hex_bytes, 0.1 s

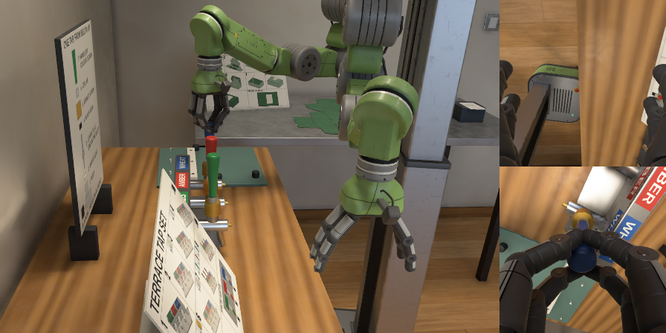R -87 401 1201, 1 100 0, -82 1 -57, 0, tips 19 -5 146, 18 5 146, -18 6 145, -18 -5 145. L 203 440 673, 0 100 0, -100 0 -7, 126, tips 18 74 147, 18 -74 147, -18 -74 147, -18 74 147. Base. Camera 648, 2 39 92, 100 -4 0

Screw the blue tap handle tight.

800800800801802934FEF800800800800800800800800800800800800800800800800800800000800800800800800800800800800800800800800800800
